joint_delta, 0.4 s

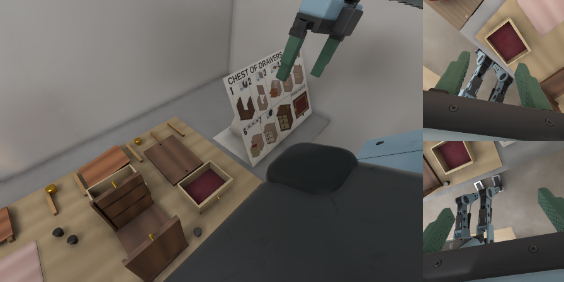R joints 63 106 -10 116 125 -101 35, 314 -442 343, 4 21 -98, -16 -96 -21, 110. L joints 137 69 -86 127 -68 105 -87, 365 306 286, 0 0 -100, 52 -85 0, 60. Torso joints 416. Base. Head -43 46. Camera 167 -55 525, 51 -48 -72, -69 -73 0

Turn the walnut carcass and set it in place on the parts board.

R639404370509482489563500 L501499501499501501500500 T499 B500500500
